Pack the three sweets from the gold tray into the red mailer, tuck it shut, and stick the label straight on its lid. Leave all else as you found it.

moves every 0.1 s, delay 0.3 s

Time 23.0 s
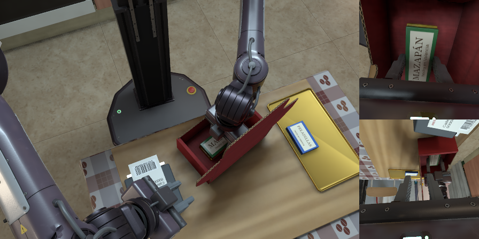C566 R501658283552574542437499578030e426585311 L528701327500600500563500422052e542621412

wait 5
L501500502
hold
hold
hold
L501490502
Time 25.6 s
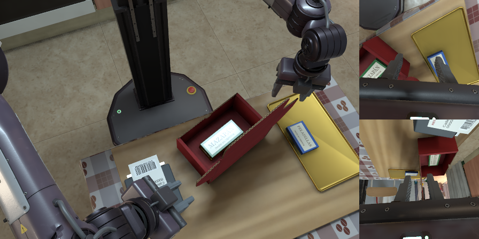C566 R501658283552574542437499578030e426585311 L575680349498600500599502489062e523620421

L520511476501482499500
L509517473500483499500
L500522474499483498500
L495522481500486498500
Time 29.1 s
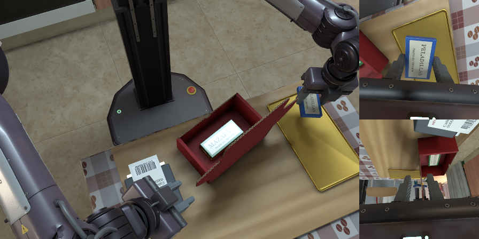C566 R501658283551574542437499578030e426585311 L582681349495600502599505490053e524621416

L453500497500518500500
L453500488499518499500
L454501481498518500500
L457502474498517500500
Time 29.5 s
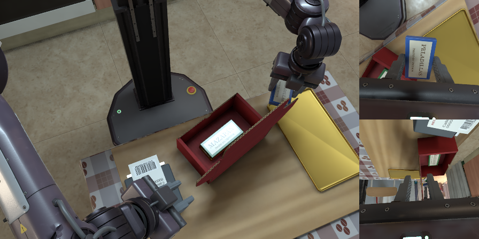C566 R501658283552574542437499578030e426585311 L563680353497600503593504463053e521618429

L459502468498517500500
L462503466499517500500
L466504465499516500500
L475505471499512500500
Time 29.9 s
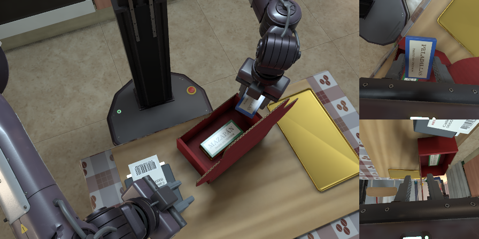C566 R501658283552574542437499578030e426585311 L542681343499600501579501439053e530619429

L485504479499508500500
L493502490
hold
hold
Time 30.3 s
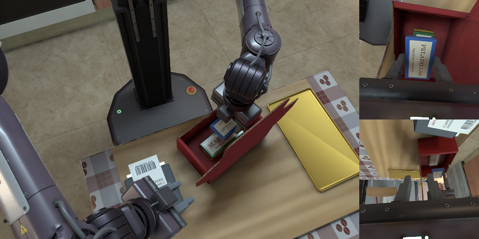C566 R501658282552574542437499578030e426585311 L529683329500600501564500423053e535621416

hold
L501508500
L500518500
L500524501
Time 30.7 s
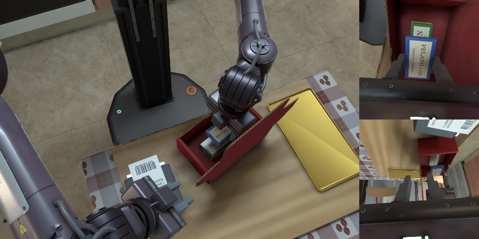C566 R501658283552574542437499578030e426585311 L528684328500600500563500422053e535621416

L501525501
L500520501
L500513502500500500510
L500506501
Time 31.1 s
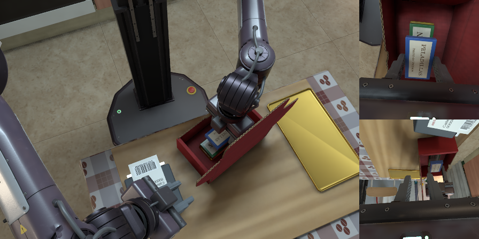C566 R501658282552574542437499578030e426585311 L528692328500600501563500422053e540621414

hold
L499500501
hold
hold
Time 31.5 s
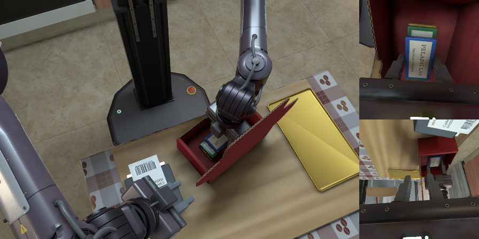C566 R501658283552574542437499578030e426585311 L528697328500600501563500422053e541621413

hold
hold
R501503505 L501489502
R503507508 L502478504499500500500
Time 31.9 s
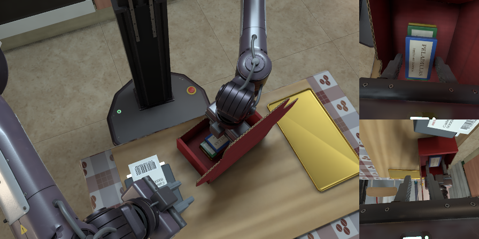C566 R501658282552574542437499578030e426585311 L528697328500600501563500422063e541621413

R505509509e502500502 L507468510499501501500
R505508508e501499501 L513464517499501501500
R502504505499500499500e502500500 L511477513499500500500
R500501503 L504493505e496498507
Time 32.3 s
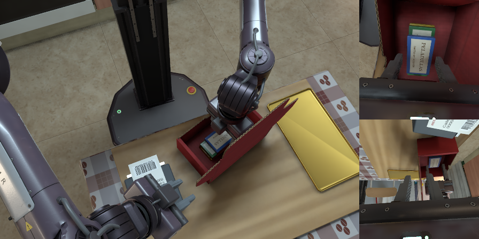C566 R502661285552574542437499578030e426586312 L530689329499600499563500422063e538621417

Le499499504
hold
hold
hold
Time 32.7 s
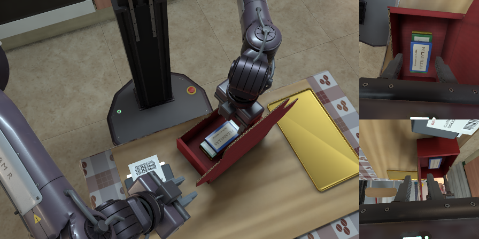C566 R503662286552574542437500578030e425587312 L532683333499600499563500422063e534620423

L502497503499500500467
L512484512e493497515
L523470521498500501500e485494523
L527464525497500502500e477493521
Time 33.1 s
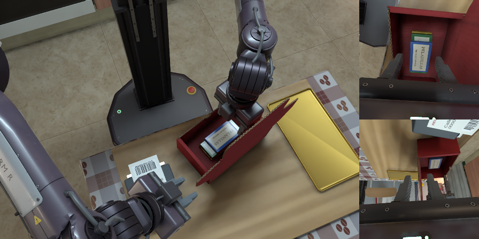C566 R503662285552574542437500578030e425587312 L533682333499600498563499422063e534620424

L531465523497500501500
L536467516498500501500
L540470509499500501500
L542478498500500502500e492507468
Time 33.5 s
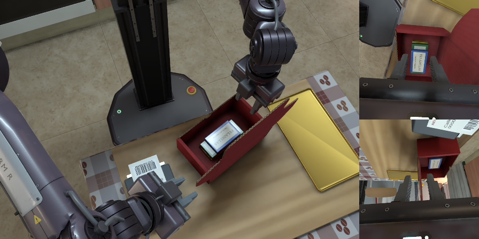C566 R503662286552574542437500578030e425587312 L545668342497600494563497422030e524617433

L542487489500500503500e508510461
L534495486500500502500e513508464
L523501489500500501500e511505473
L511502495e508502486
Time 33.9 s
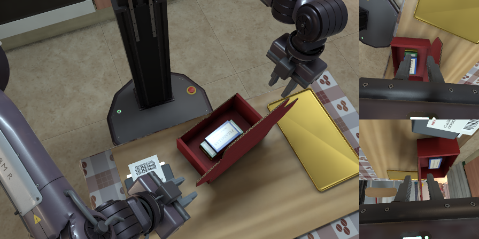C566 R503662285552574542437500578030e425587312 L563658342493600493563499422030e518619421

L503500499500500500500
hold
hold
R504505505 L499508500
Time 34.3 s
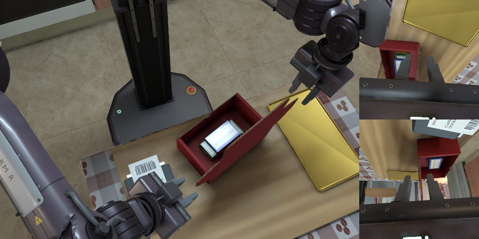C566 R503662286552574542437500578030e425587312 L569659338491599493563500422030e521620414

R509512508500500500493e510498499 L498517500500500500493
R511516511e511498499 L498521500
R512515510e512500500 L498522500
R510515511500500500494e513503502 L498521500500500500495
